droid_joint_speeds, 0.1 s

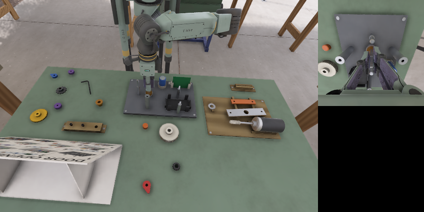R joints -63 102 70 133 68 96 27, 547 -36 914, 0 0 -100, -98 18 0, 11. Torso joints 607. Base. Camera 1026 -79 1411, -59 12 -80, 14 99 4

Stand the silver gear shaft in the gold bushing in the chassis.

[0.00, 0.00, 0.00, 0.00, 0.00, 0.00, 0.00, 0.78, 0.000, 0.000, 0.000, 0.00]
